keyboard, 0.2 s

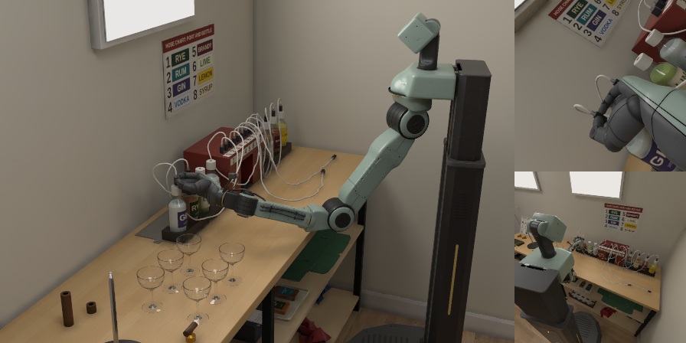R -279 910 2225, -97 -15 -21, -21 -1 98, 1, tips 25 42 129, 25 69 131, 8 54 76, -14 52 68. Base. Camera 1125, 0 37 93, 100 0 0

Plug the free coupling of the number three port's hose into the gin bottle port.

> f5 x1
